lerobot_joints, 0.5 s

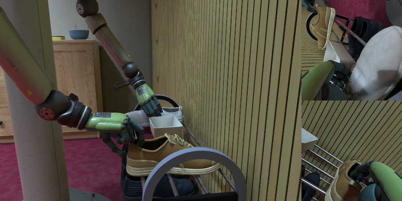R joints 8 14 -74 37 69 38 -17, 354 -97 469, 36 21 -91, 86 29 41, 39, tips 15 20 124, 24 76 125, 7 73 125, -10 40 62, -21 40 56. L joints -3 19 -19 43 -68 22 14, 339 301 443, 47 27 -84, -27 95 15, 63, tips 15 -5 125, 21 -86 125, 4 -79 125, -13 -78 122, -28 -79 110. Camera 536 -641 727, -21 95 -22, 98 21 -2
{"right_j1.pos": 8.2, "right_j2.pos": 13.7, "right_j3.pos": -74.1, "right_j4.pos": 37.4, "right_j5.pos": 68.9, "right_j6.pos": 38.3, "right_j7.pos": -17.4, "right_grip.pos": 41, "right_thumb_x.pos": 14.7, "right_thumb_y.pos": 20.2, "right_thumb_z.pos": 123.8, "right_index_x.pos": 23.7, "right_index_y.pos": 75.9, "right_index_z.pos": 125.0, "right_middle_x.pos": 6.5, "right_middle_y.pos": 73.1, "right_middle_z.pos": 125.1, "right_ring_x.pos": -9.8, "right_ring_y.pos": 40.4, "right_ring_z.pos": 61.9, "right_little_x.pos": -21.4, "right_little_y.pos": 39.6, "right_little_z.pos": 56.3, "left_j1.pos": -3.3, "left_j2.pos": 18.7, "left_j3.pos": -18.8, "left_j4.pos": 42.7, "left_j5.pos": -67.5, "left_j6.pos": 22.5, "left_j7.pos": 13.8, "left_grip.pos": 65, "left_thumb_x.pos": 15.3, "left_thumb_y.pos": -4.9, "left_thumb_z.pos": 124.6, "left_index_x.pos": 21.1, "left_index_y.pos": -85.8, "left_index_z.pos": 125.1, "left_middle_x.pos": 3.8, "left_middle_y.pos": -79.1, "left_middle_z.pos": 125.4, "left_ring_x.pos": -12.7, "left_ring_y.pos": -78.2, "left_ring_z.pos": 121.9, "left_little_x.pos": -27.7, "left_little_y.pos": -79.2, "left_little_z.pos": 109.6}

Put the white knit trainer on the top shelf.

{"right_j1.pos": 8.1, "right_j2.pos": 13.7, "right_j3.pos": -74.1, "right_j4.pos": 37.4, "right_j5.pos": 68.9, "right_j6.pos": 38.3, "right_j7.pos": -17.4, "right_grip.pos": 38, "right_thumb_x.pos": 15.2, "right_thumb_y.pos": 21.2, "right_thumb_z.pos": 123.8, "right_index_x.pos": 23.4, "right_index_y.pos": 72.4, "right_index_z.pos": 124.9, "right_middle_x.pos": 6.6, "right_middle_y.pos": 72.8, "right_middle_z.pos": 125.2, "right_ring_x.pos": -9.8, "right_ring_y.pos": 40.5, "right_ring_z.pos": 64.9, "right_little_x.pos": -20.8, "right_little_y.pos": 38.9, "right_little_z.pos": 59.3, "left_j1.pos": -3.3, "left_j2.pos": 18.7, "left_j3.pos": -18.8, "left_j4.pos": 42.7, "left_j5.pos": -67.5, "left_j6.pos": 22.4, "left_j7.pos": 13.8, "left_grip.pos": 41, "left_thumb_x.pos": 17.9, "left_thumb_y.pos": -48.1, "left_thumb_z.pos": 115.6, "left_index_x.pos": 20.4, "left_index_y.pos": -60.5, "left_index_z.pos": 122.1, "left_middle_x.pos": 4.5, "left_middle_y.pos": -63.8, "left_middle_z.pos": 122.0, "left_ring_x.pos": -12.7, "left_ring_y.pos": -73.3, "left_ring_z.pos": 121.8, "left_little_x.pos": -27.8, "left_little_y.pos": -75.7, "left_little_z.pos": 109.6}
